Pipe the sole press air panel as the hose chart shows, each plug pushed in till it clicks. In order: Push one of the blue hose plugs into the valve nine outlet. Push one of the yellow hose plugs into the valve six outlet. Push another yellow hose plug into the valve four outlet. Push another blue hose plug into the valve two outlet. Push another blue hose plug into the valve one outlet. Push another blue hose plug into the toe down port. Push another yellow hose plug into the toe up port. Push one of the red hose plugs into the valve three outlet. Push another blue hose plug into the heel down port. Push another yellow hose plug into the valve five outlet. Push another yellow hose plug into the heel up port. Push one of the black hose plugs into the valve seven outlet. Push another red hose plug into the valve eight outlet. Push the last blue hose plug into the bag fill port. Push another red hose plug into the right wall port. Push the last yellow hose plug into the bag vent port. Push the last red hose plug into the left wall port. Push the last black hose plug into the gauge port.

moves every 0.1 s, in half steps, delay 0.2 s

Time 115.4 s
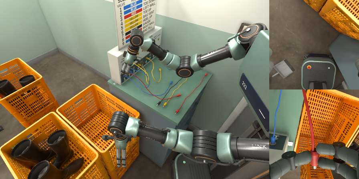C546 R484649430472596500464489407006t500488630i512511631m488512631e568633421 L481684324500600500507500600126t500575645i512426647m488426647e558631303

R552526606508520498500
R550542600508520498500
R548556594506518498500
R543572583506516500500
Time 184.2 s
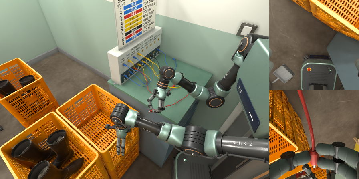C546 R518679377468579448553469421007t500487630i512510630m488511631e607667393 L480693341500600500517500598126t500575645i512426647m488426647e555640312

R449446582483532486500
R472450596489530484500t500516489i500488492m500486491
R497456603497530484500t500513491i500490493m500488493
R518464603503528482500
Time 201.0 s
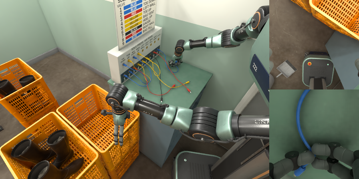C546 R581703515502596529401505491000t500492630i512506630m488504630e639613457 L480664341500600500517500598126t500575645i512426647m488426647e555611312

Rt500495500i500506500
Ri500502500
hold
R502490499
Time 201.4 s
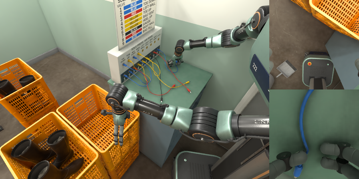C546 R581703515502596529401505491018t500482630i512517631m488517631e639613457 L480664341500600500517500598126t500575645i512426647m488426647e555611312

R502480499
R502472499t500501500
R502470501499498502500
R500468513497498505500
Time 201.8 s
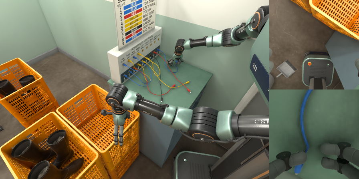C546 R580701515502596529401505491019t500481630i512517631m488517631e640611458 L480664341500600500517500598126t500575645i512426647m488426647e555611312

R498466528493496510500
R498472542494492516500
R501484552501486516500
R500496544504486515500
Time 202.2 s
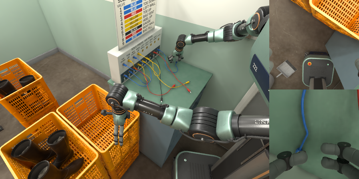C546 R580695519497596526401500488018t500482630i512517631m488517631e641606461 L480664341500600500517500598126t500575645i512426647m488426647e555611312

R501502525503490510500
R502502508
hold
hold
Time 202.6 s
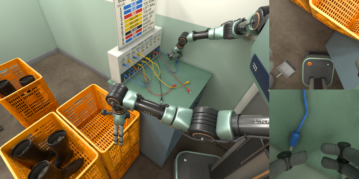C546 R579695527486595527402492480018t500482630i512517631m488517631e641603463 L480664341500600500517500598126t500575645i512426647m488426647e555611312

hold
hold
R501478496501506498500
R500460494502514491500
R506460492502528485500
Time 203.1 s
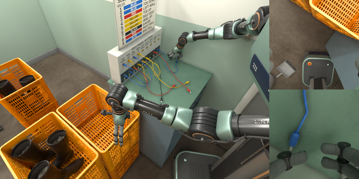C546 R579695527486595527402492480018t500482630i512517631m488517631e641603463 L480664341500600500517500598126t500575645i512426647m488426647e555611312

R516476489501542483500
R529500494502542491500
R541518498501534502500
R537528500500520506500
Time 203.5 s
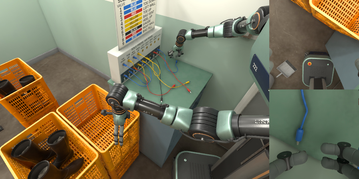C546 R581689526499596529400500498018t500482630i512517631m488517631e640602464 L480664341500600500517500598126t500575645i512426647m488426647e555611312

R521526500
R508516498501502502500
hold
hold
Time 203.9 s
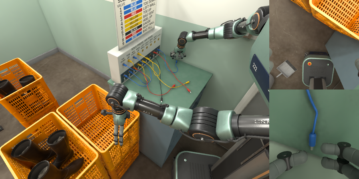C546 R587694526503596529401498515018t500482630i512517631m488517631e641603463 L480664341500600500517500598126t500575645i512426647m488426647e555611312

R501498496
R501500498
R501514498
R501530498
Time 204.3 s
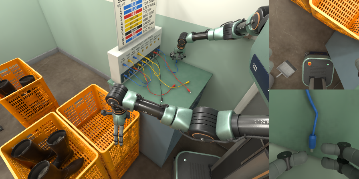C546 R587695526503596529401498515018t500482630i512517631m488517631e641604463 L480664341500600500517500598126t500575645i512426647m488426647e554611312

R499536496
R499532498
R501524498
R503516497
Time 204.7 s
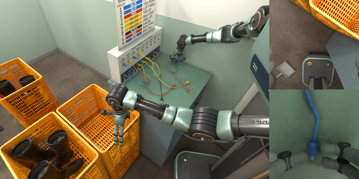C546 R587700526503596529401498515018t500482630i512517631m488517631e637609460 L480664341500600500517500598126t500575645i512426647m488426647e555611312

R503508497
hold
R503500497
hold
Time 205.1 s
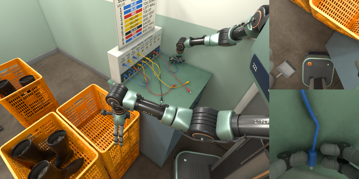C546 R586704526502596529401498515017t500482630i512517630m488517631e635611458 L480664341500600500517500598126t500575645i512426647m488426647e555611312

hold
Ri500501501
hold
Rt500504500i500497501m500495500
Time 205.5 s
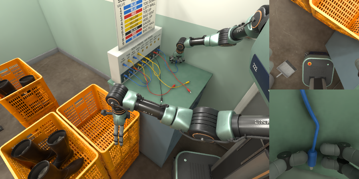C546 R586704526502596529401498514017t500482630i512516630m488517631e634611458 L480664341500600500517500598126t500575645i512426647m488426647e555611312

Rt500505500i500496501
R503498497m500495500
Rt500504500i500496501m500495500
Rt500503500i500496501m500495500
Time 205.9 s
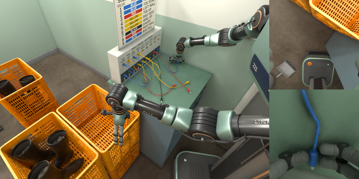C546 R586704526502596529401498514012t500485630i512514630m488514631e634611458 L480664341500600500517500598126t500575645i512426647m488426647e555611312

Rt500498500i500496501m500499500
Ri500495500m500500499
Rt500504497i500497498m500495497
R504500499t500513492i500492495m500489494
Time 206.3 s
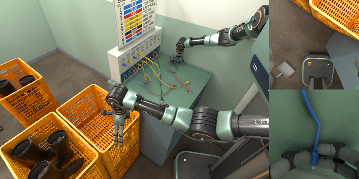C546 R586704526502596529401498515007t500487630i512511631m488511632e635611458 L480664341500600500517500598126t500575645i512426647m488426647e555611312

Rt500520487i500488492m500484491
Rt500520486i500486491m500483490
hold
Rt500518487i500487492m500483490
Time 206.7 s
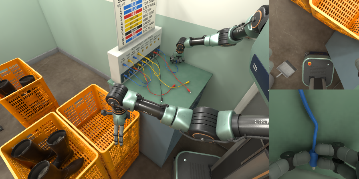C546 R586704526503596529401498515006t500487630i512509630m488511631e635611458 L480664341500600500517500598126t500575645i512426647m488426647e555611312

Rt500520485i500485491m500482489
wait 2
R503496497
R503486495
R500472494500498500500t500519486i500486491
R498460492500494500500t500516489i500489493m500485492
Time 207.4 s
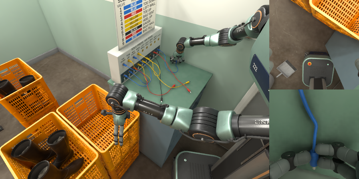C546 R587704526503596529401498515006t500487630i512509630m488511631e635611458 L480664341500600500517500598126t500575645i512426647m488426647e555611312

R492450488499486498500t500515490
R474430481498470494500
R451412475495454489500
R431406472492446488500t500516489i500488493m500485491
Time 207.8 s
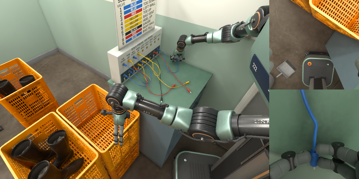C546 R586698525502596529401499510006t500487630i512509631m488511632e640607461 L480664341500600500517500598126t500575645i512426647m488426647e555611312

R421412473493444490500t500518487i500487492m500483490
R414416477496442493500t500520486i500485491m500482489
R413424481498444494500t500519486
R407428488501444498500t500516489i500488493m500485491
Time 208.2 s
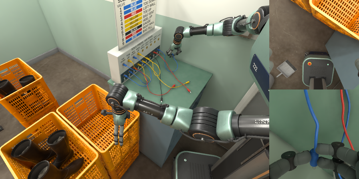C546 R573680520499597526403506475006t500487630i512509631m488511632e639599466 L480664341500600500517500598126t500575645i512426647m488426647e554611312

R406438492504444501500
R404450501507444504500
R415466508509452504500i500488492m500484491
R437480514507466502500m500485491
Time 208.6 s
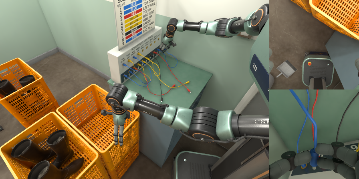C546 R553666518491597524421508439006t500487630i512509631m488511632e628602465 L480664341500600500517500598126t500575645i512426647m488426647e555611312

R464492513504482501500m500484491
R487498506
Rm500485491
R504496499502500501500
